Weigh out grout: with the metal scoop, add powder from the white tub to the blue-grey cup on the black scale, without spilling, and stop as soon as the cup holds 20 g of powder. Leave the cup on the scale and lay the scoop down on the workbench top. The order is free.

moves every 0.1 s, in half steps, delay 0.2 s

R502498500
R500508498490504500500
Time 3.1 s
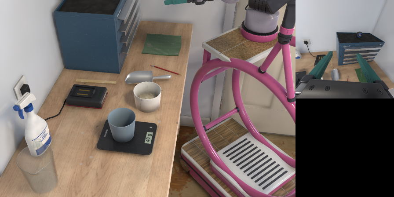C542 R517658582413531538540499592080e620579618

R498522498476510501500
R496542499460518503500
R494558499441524503497
R493568495431530503500
R493570495429532504496
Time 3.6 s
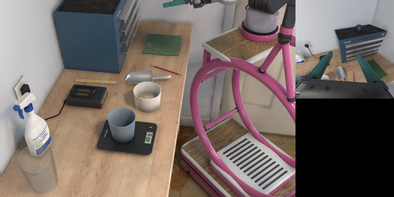C542 R516666582417540538550525583080e617580616

R495572495431536503500
R495570497433538501500
R495570495433540501500
R495568495434542500500
R495568495436546500497
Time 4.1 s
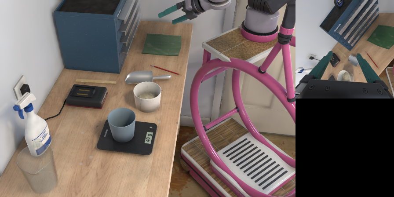C542 R514686581427560532568565532076e610582612

R493568495438548500495
R495570495440550497500
R495568497443552494500e466514485
R495568497445556494500
R497568495447556493497
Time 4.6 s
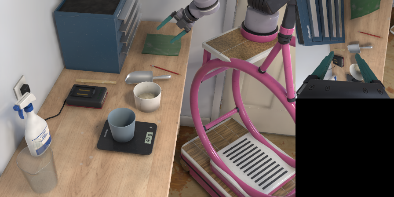C542 R512704580441577524568564463071e601586608

R495568497449558493500
R495568495453560490500
R495570495454562488500
R495572495456564487500
R491578496460558488500
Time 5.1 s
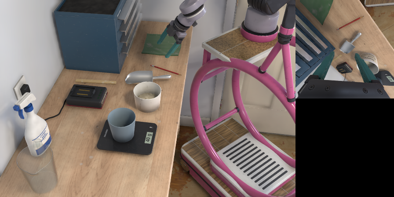C542 R510723579458590514534530411068e588592606

R485586497469548491496
R482580500480530494500
R484564502491512498500
R490538502
hold
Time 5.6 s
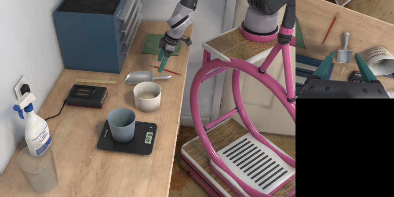C542 R506744578468595506501507400064e573602601

R500500500500500500500
hold
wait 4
R504496499
hold
hold
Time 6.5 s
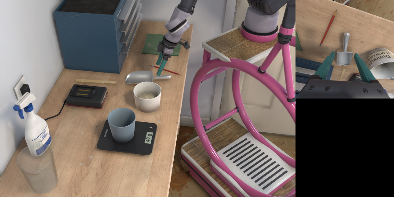C542 R506746578468595506501506400064e572603600

hold
R496516501498500500476
R492536502498500500468
R486552501
R482556502
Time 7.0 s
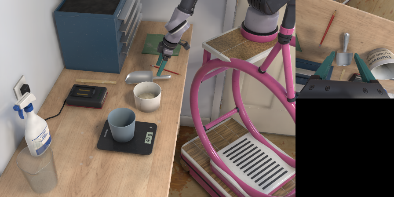C542 R505749579468595505501506400052e570606598

R484550504
R488536501
R492524500
R495518503
R498508500
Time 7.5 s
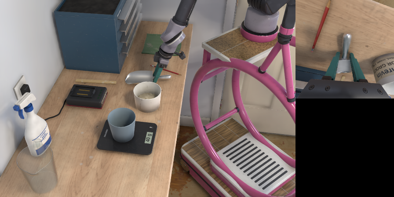C542 R501761579468595505501506400032e563615592

hold
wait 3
R502498500500500500468
hold
hold
hold
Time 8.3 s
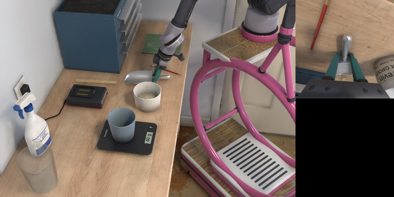C542 R500762579468595505501506400032e563616591

hold
hold
R504486499
R505464497500500498500
R508436488498504492500
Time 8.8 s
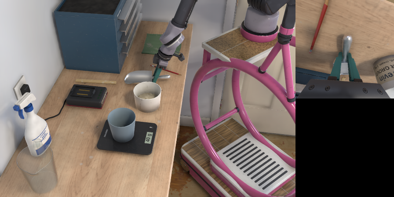C542 R501762579468595505501506400017e563615591

R509410477497508486500
R516400462494512481500
R521404446490516476500
R523412437487518470500
R524418433487518468500
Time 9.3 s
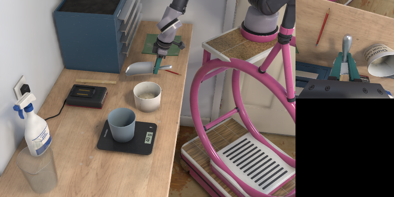C542 R504741571481598503493502400017e565605610

R522424434487520468500
R518428434487520468500
R515434437485520469500
R513440438485520469500
R509448441487520468500
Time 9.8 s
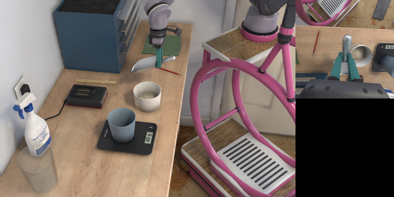C542 R508721555509599492474494403017e562606616

R506456443487520470500
R504466446487520470500
R505472448487520468500
R501478451487520468500
R499482451487520470500
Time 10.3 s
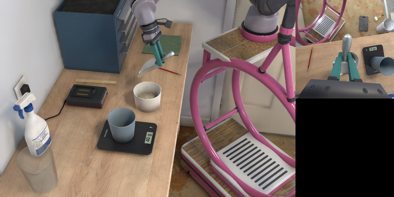C542 R509711540534591477456493411017e554614615

R498486453487520470500
R496486456487520470500
R496488464488518474500
R498492472489514480500
R500496482493508487500
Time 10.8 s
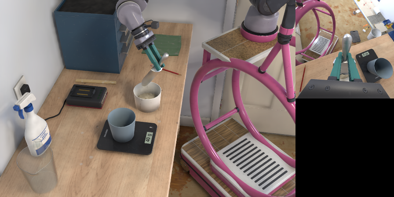C542 R508708528551576460439498421017e545626614

hold
hold
R504496499500500500500
hold
hold
hold
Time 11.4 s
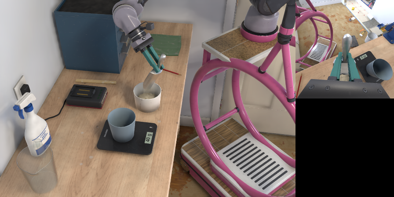C542 R508707526554572455436500423016e543629614

hold
R501514504500500498500
R497534505497502497500
R494558508495502495500
R494568510494502493500
R497562507
R500550502
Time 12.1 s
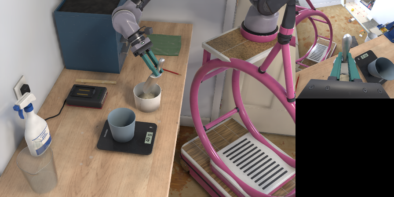C542 R507716527556569453436500423016e538636615

R502540500500500502500
R502538502503500505500
R502528500509500512500
R504518499515500519500
R504514499517500523500
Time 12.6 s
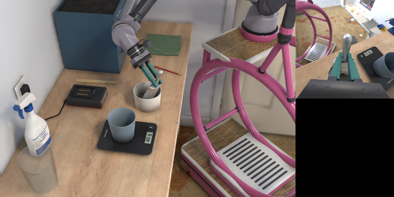C542 R506729527555569453435500424016e537640614

R504514499520500524500e525466476
R504514499520500524500e527466473
R505510497518500525500
R511506493517500523500
R516500488519500522500
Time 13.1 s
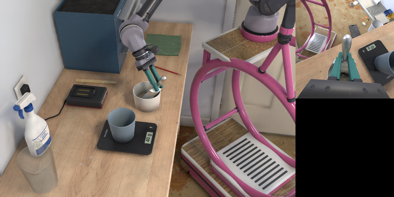C542 R507733527540585466435499424016e544631607

R519498485519500522500
R521496485519500522500
R520494487517500521500
R518490488517500521500
R512490491514500517500
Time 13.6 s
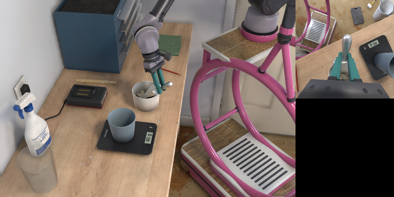C542 R510734524521596481436499424016e555622596

R510490492511500514500
hold
hold
hold
hold
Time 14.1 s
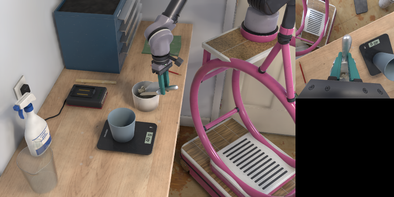C542 R512733522510599490436499424016e561618590

hold
R502496500500500502500
R504484501504498507500
R508470498507494515500
R510454488511490520500
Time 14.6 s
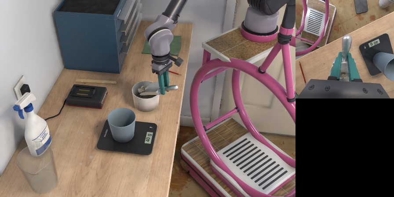C542 R512732522509599491436499423016e562617590

R504444472512486524500
R495442442507478521500
R487450415501474514500
R481472400498472509500
R478488394496474509500
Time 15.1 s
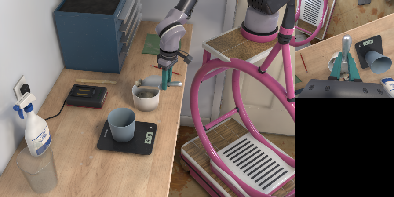C542 R512720513493600498448494415016e571615582

R474502393496476509500
R472506396493478506500
R471500408487490499500
R470488423480504492500
R473478443477516487500
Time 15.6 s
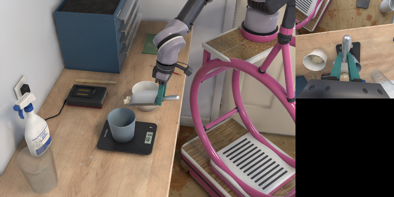C542 R505719486489599492467489406016e566634567

R475476463476522485500
R478474476476524483500
R480474482476526483500
R478474486478526482500
R479474488478524482500
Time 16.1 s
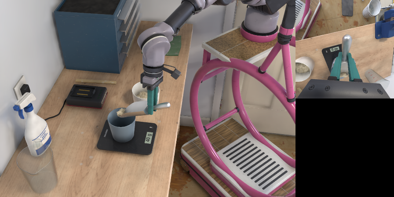C542 R498714474499596473450476417016e559645567

R477474491478524482500
R476476493478524482500
R474476496478524482500
R473476498480522482500
R480480500482518486500
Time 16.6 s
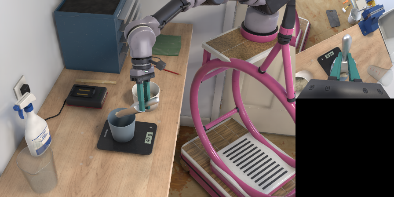C542 R491708471506588453429471436016e553647573

R486486501488512490500
R494490501493506495500
hold
hold
hold
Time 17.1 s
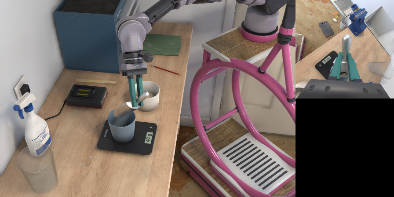C542 R487705471508581443419472449016e550647577

hold
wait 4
R504498501
hold
hold
hold
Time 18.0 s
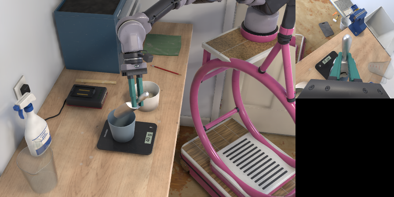C542 R487705471508582443419472449016e550647577

R497492503495504495500
R489488507490508490500
R482484512482512486500
R480480513477514481500
R473478518477516479500
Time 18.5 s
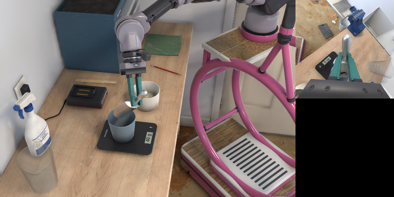C542 R485704472510578438416473453016e547647581

R475482518477516479500
R476484520475516479500
R476486522477516481500
R480488519482512484500
R487490513487508487500
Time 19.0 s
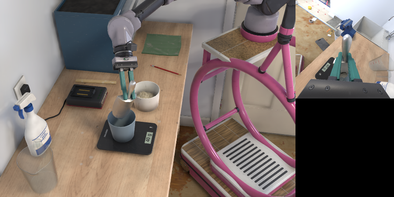C542 R478700477513561421406482471016e540648594

R494494508492506494500
hold
R504496499498500500500
hold
hold
